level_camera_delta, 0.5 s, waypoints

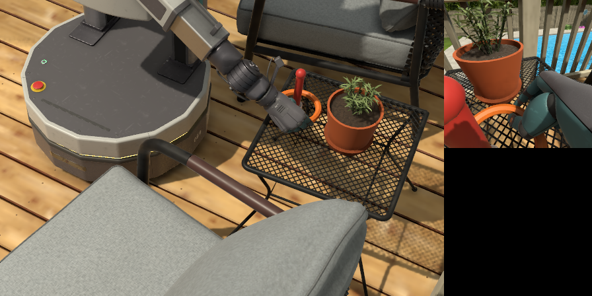R 270 1478 1277, 55 76 33, 52 -1 -85, 0, tips 16 35 122, 16 62 122, 7 32 70, -8 28 65, -17 31 56. Camera 1940, 2 78 62, 100 -3 0

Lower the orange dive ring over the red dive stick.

R505527497500500500500t504531484i505468486m500500500r500500499l501500501
